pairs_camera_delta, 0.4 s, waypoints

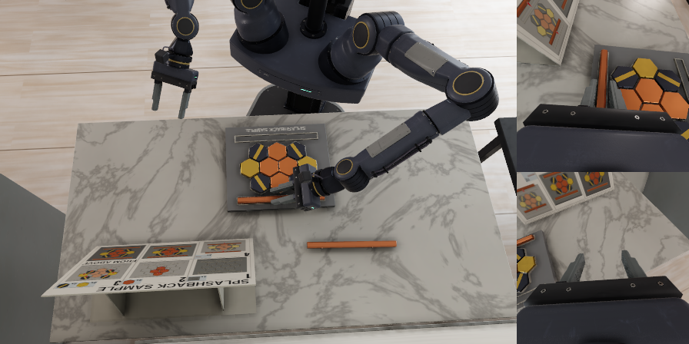R -244 -168 1095, -25 91 32, -94 -31 12, 67. L 48 65 1096, -79 26 55, -5 -93 37, 22. Base. Camera 1091, 1 -37 -93

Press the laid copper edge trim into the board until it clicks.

R: position x=+0 y=+0 z=+1 | L: position x=+0 y=+3 z=+8 | base forward=+0 left=+0 turn_left=+0.0
